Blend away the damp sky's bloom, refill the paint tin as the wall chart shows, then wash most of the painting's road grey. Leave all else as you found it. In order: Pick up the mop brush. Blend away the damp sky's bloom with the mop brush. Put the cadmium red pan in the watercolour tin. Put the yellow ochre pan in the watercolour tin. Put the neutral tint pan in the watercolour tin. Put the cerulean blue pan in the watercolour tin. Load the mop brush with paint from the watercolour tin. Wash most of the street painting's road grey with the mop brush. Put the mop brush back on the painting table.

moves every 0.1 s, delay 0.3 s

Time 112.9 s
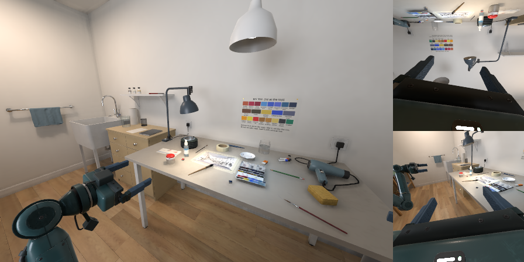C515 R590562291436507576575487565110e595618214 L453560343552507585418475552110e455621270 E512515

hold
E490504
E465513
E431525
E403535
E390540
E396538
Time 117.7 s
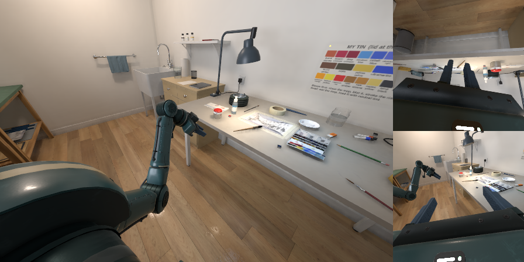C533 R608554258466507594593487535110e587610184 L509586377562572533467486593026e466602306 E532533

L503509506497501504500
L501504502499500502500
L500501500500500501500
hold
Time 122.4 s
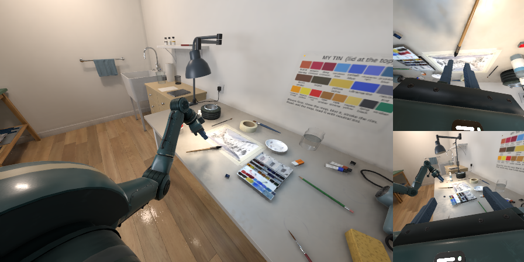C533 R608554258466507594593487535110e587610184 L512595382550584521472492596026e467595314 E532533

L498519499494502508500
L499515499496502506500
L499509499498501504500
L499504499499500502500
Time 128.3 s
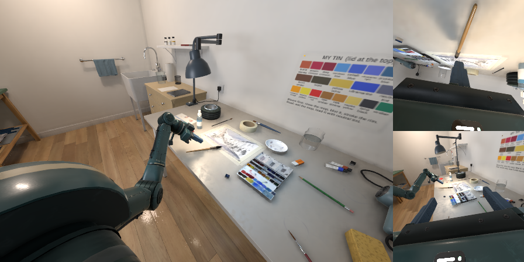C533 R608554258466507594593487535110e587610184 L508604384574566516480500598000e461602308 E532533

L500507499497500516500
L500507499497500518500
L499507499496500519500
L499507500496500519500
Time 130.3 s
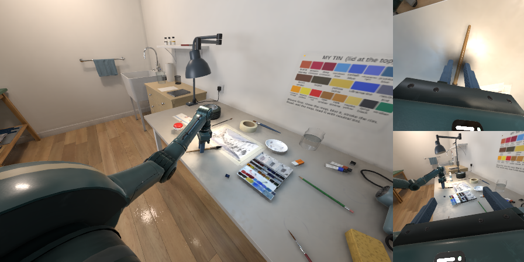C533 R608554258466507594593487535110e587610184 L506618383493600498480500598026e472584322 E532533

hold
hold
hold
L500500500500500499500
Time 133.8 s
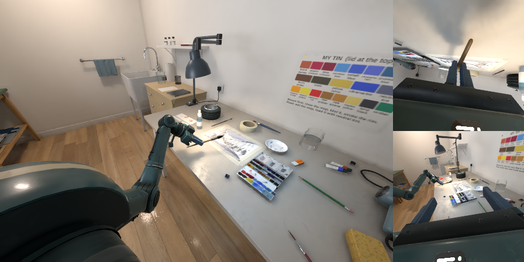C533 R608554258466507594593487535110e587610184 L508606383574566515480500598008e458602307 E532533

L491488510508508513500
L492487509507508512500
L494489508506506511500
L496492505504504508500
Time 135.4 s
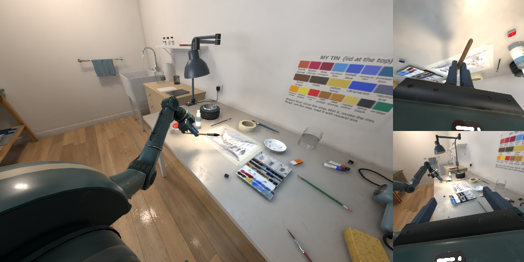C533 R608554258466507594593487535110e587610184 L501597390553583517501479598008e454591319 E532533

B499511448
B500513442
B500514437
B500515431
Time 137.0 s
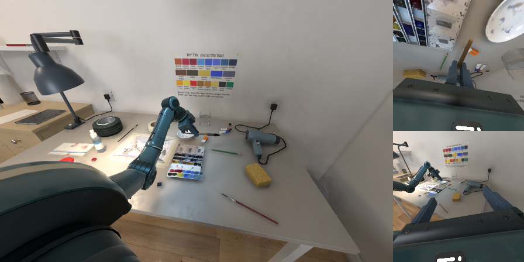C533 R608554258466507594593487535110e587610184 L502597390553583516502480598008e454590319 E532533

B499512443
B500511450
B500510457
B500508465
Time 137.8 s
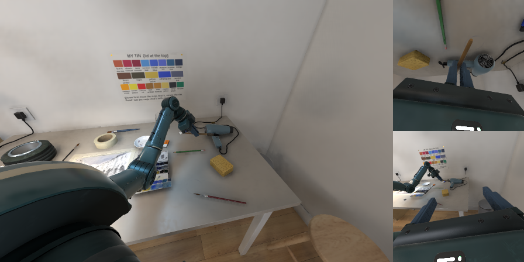C533 R608554258466507594593487535110e587610184 L502597390553583517501480598008e455590319 E532533

hold
hold
hold
hold
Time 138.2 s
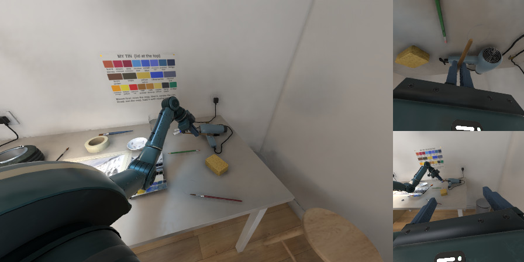C533 R608554258466507594593487535110e587610184 L502597390553583517501480598008e455591319 E532533

L496498503501501502500
L491495506502502504500
L484490512504504506500
L477486517506506509500
L472483520507507512500
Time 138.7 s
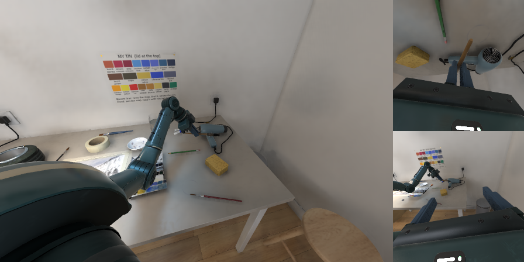C533 R608554258466507594593487535110e587610184 L501597391552584517502479598008e454590320 E532533

L471481521508507514500
L471480521509508514500
L471481521509508514500
L472481521508508514500
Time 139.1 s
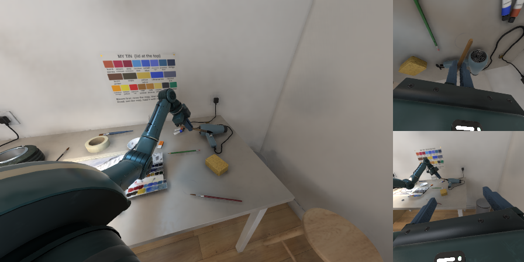C533 R608554258466507594593487535110e587610184 L492591397542589520513473595008e451582325 E532533

L473481521508508514500
L474481520509508514500
L474481519509508514500
L476482518508508514500
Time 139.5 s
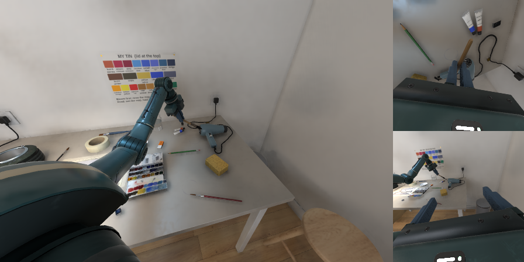C533 R608554258466507594593487535110e587610184 L479583406525593527531466589008e447571330 E532533

L476482518508508514500
L478483516508508513500
L478484516509507513500
L478484516509507514500
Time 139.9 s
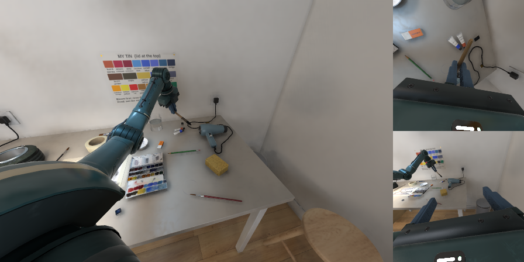C533 R608554258466507594593487535110e587610184 L467575415509593536549464580008e445562333 E532533

L478485516508508514500
L477485516508508514500
L476486517508508514500
L474486518508508514500
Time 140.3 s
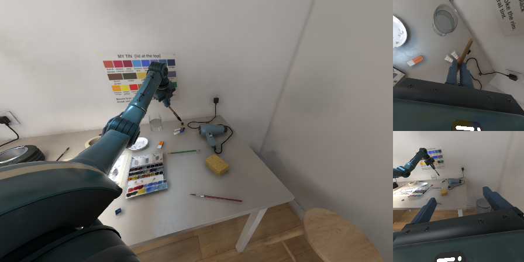C533 R608554258466507594593487535110e587610184 L458568422495588547565467569008e442557334 E532533

L473487519507508514500
L472488521507508514500
L472488521507508514500
L473490519507507513500
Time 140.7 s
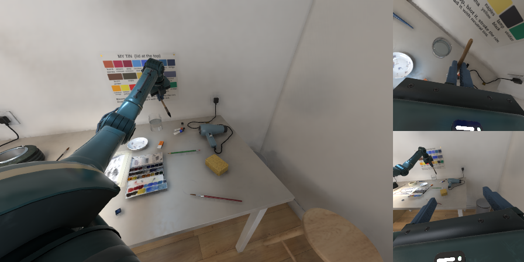C533 R608554258466507594593487535110e587610184 L447561429484580558579476557008e439553334 E532533

L476492517506506512500
L483495512504505509500
L490496507503503505500
L496498503
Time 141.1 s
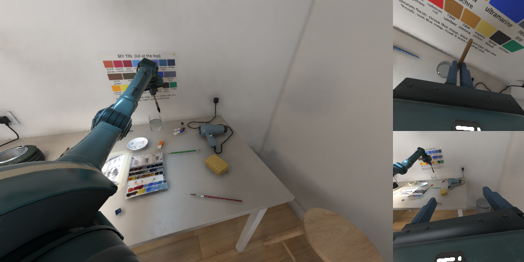C533 R608554258466507594593487535110e587610184 L435556438475570567588488545008e437550334 E532533

L499500501
hold
hold
L497504501
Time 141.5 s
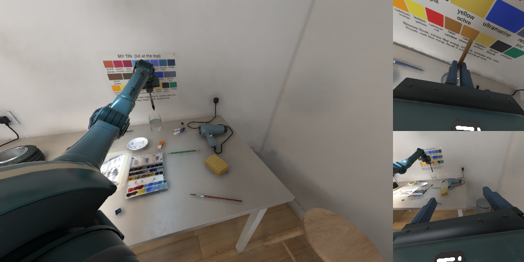C533 R608554258466507594593487535110e587610184 L429555441472564571591494540008e436549334 E532533

L494509502
L494517502
L498525501
L501533500
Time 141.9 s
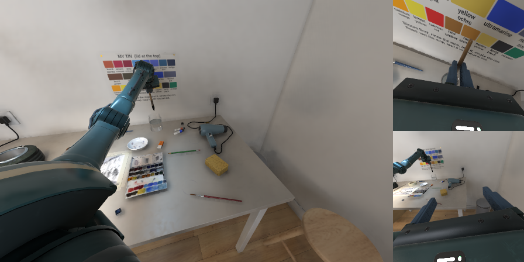C533 R608554258466507594593487535110e587610184 L428556442472564571591494541008e436549334 E532533

L501537499e491517495
L502537499
L502534499
L503526501
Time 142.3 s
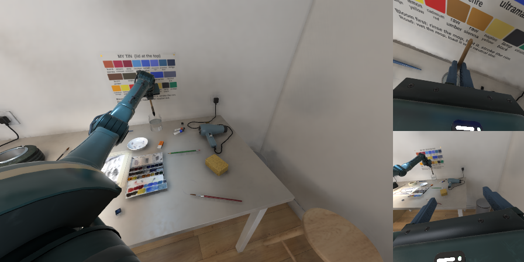C533 R608554258466507594593487535110e587610184 L428568442472564571591494540008e434554333 E532533

L503516502
L502506501
L499502499
L497500495
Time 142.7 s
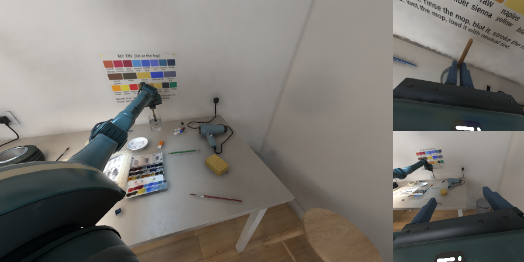C533 R608554258466507594593487535110e587610184 L429580442472564572591494540008e432560331 E532533

L497500492
L499500497
L501500503
L502499504
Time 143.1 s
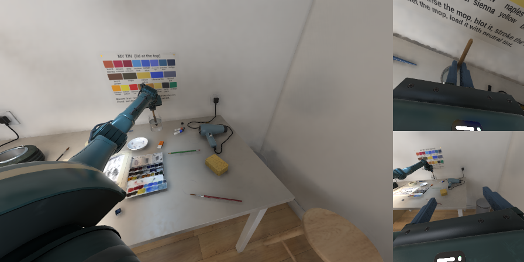C533 R608554258466507594593487535110e587610184 L428581441472564571591494540008e432561330 E532533

L501499502
hold
hold
L500494500
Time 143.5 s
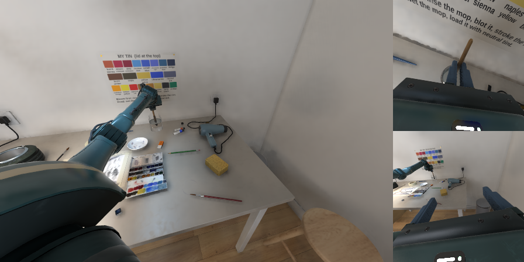C533 R608554258466507594593487535110e587610184 L429581442472564571591494540008e432561330 E532533

L499485501
L498471501
L497461501
L497455501
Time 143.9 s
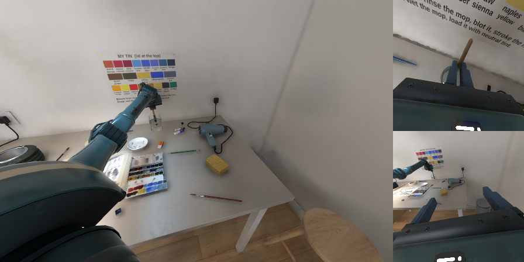C533 R608554258466507594593487535110e587610184 L429579442472564572591494540008e432561330 E532533

L499456501
L502468500499500499500
L506482497498500497500
L515495494497499493500
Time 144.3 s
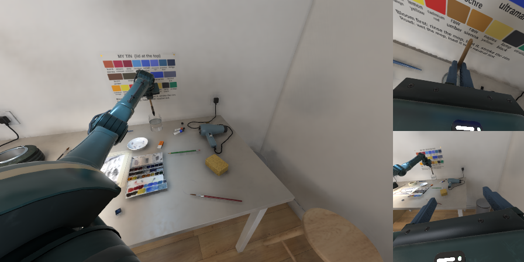C533 R608554258466507594593487535110e587610184 L427563442473564571591494540008e434554333 E532533

L523505490496499489500
L529510487494498486500
L532513485493498484500
L535514485493498483500
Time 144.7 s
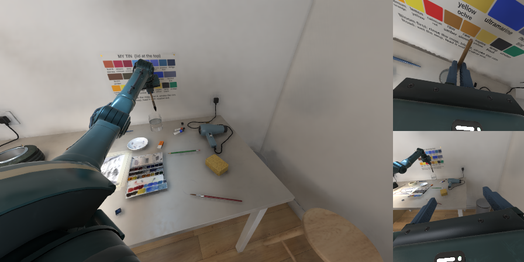C533 R608554258466507594593487535110e587610184 L432556440477569569590488541008e437548334 E532533

L535515484493498484500e503510499
L535516484493498484500e501511498
L535517484493498483500
L535518484493499483500
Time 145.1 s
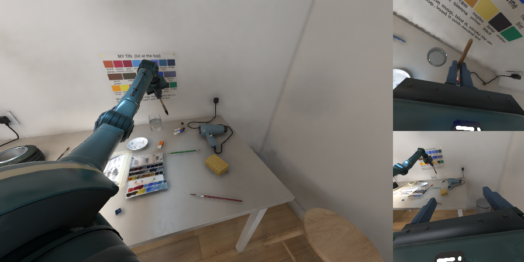C533 R608554258466507594593487535110e587610184 L446562434493578562584472546008e439552334 E532533

L537519483493499484500
L538520482493498484500
L538520482494498484500
L539521482494498484500
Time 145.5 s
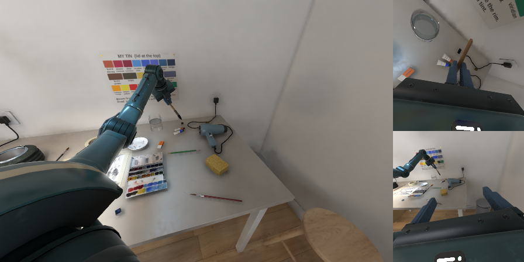C533 R608554258466507594593487535110e587610184 L462569427512584554574457551008e440557333 E532533

L539522482493498484500
L538521482493498484500
L534519484494499486500
L525514488496499490500
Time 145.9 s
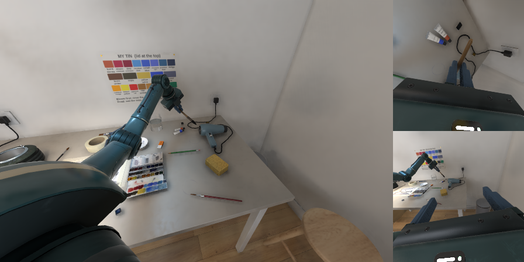C533 R608554258466507594593487535110e587610184 L479578419531583546561445558008e443567331 E532533

L516509493498499494500
L508504497499500497500
L502501499
hold
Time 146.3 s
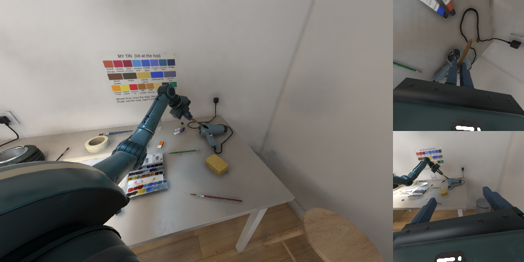C533 R608554258466507594593487535110e587610184 L492585413544580541549440563008e446576328 E532533

hold
B500501502
B499502508
B498505516
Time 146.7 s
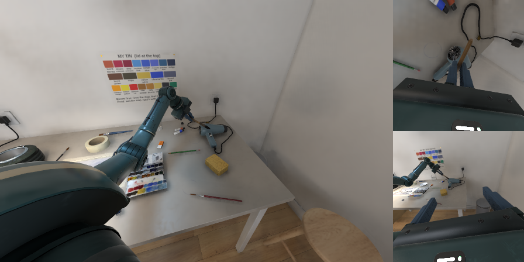C533 R608554258466507594593487535110e587610184 L493586413546579540548440564008e447577327 E532533

B498508525
B497511533
B496513541
B495516548
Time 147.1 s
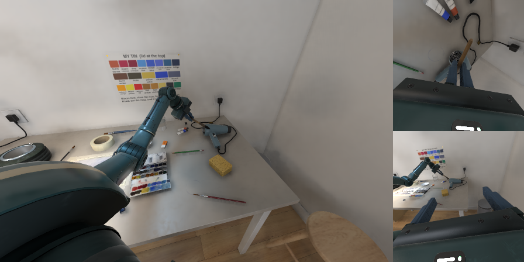C533 R608554258466507594593487535110e587610183 L493586413546579541548440564008e448577328 E532533

B494518555
B493520561
B492521566
B492522571
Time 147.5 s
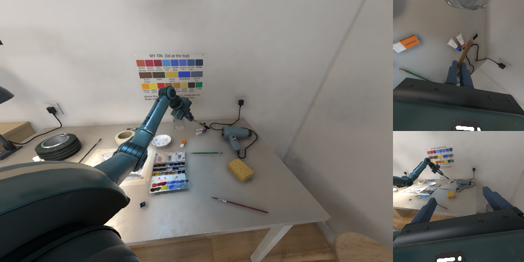C533 R608554258466507594593488535110e587610182 L493586413546579541548440564008e450577328 E532533

B491523575
B491525579
B491526581
B491526582
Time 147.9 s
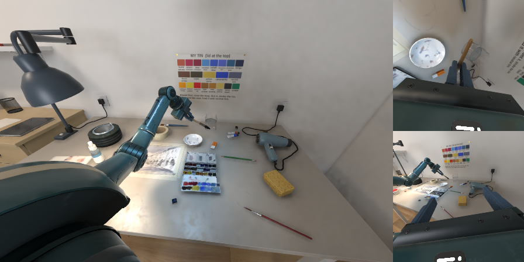C533 R608554258466507594593487535110e587610181 L493586413546579541548440564008e451577328 E532533

B490526581
B490526582
B491526581
B491525578
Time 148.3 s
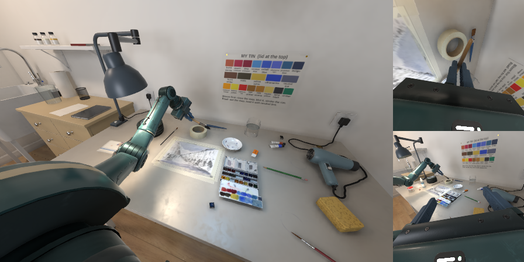C533 R608554258466507594593487535110e587610181 L493586413546579540548440564008e452577328 E532533

B491524575
B492522571
B493521565
B493519561
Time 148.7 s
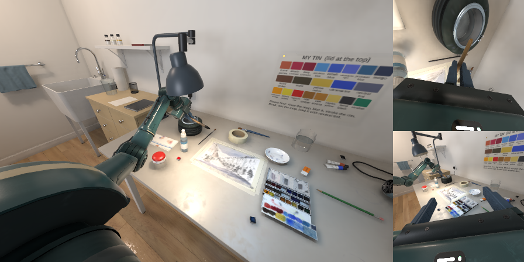C533 R608554258466507594593488535110e587610181 L493586413546579540548440564008e451577328 E532533

B494517554
B495515547
B496513540
B497511533
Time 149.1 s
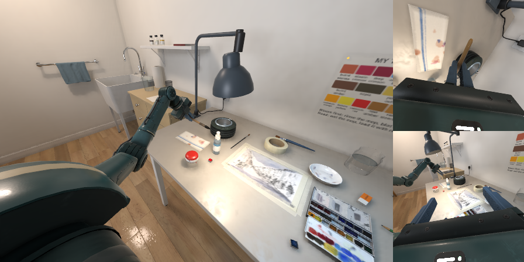C533 R608554258466507594593487535110e587610182 L493586413546579540548440564008e450577328 E532533

B498508524
B499505515
B499502507
hold
